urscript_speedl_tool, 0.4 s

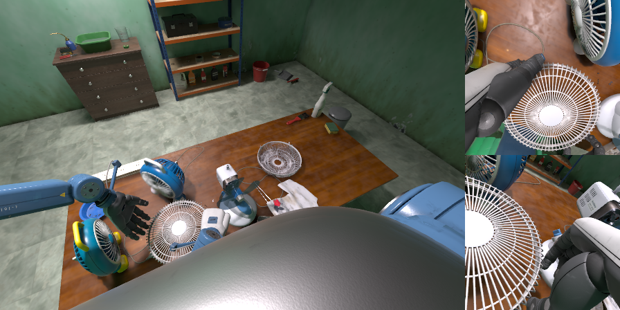R -87 855 282, 0 100 1, 4 -1 100, 34, tips 17 28 177, 20 106 178, 9 61 103, -14 57 92, -30 56 83. L -285 735 309, 88 47 -5, 47 -88 -3, 42, tips 79 -148 106, 38 -204 138, 6 -218 145, -25 -206 138, -56 -174 121. Camera 993, 0 77 64, 100 0 0

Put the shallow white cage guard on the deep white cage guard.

speedl(in_tool([0.000, 0.001, -0.084, 0.00, 0.00, 0.00]), a=5) # right
rq_move(194) # right
set_thumb([0.000, 0.000, 0.000]) # right
set_index([0.000, 0.000, 0.000]) # right
set_middle([0.000, 0.000, 0.000]) # right
set_ring([0.000, 0.000, 0.000]) # right
set_little([0.000, 0.000, 0.000]) # right
speedl(in_tool([0.000, 0.077, -0.035, 0.00, 0.00, 0.00]), a=5) # left
rq_move(205) # left
set_thumb([0.000, 0.000, 0.000]) # left
set_index([0.000, 0.000, 0.000]) # left
set_middle([0.000, 0.000, 0.000]) # left
set_ring([0.000, 0.000, 0.000]) # left
set_little([0.000, 0.000, 0.000]) # left
